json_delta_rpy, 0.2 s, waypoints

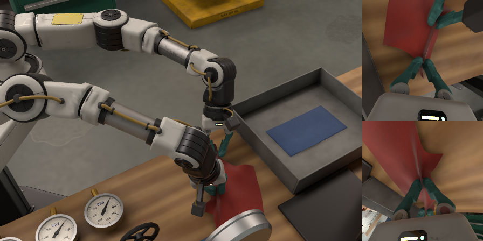R 666 -16 24, 29 21 -93, -90 -28 -34, 2. L 647 79 38, 14 -48 -86, -96 -29 0, 2. Camera 710 -484 757, -18 65 -73, 96 26 0

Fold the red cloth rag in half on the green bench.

{"right": {"position": {"x": -4.6, "y": 16.6, "z": 2.6}, "rotation": {"roll": 1.1, "pitch": 0.1, "yaw": 1.0}, "grip": 0.01}, "left": {"position": {"x": -1.3, "y": 12.9, "z": 3.2}, "rotation": {"roll": 0.4, "pitch": 0.0, "yaw": 0.3}, "grip": 0.00}}
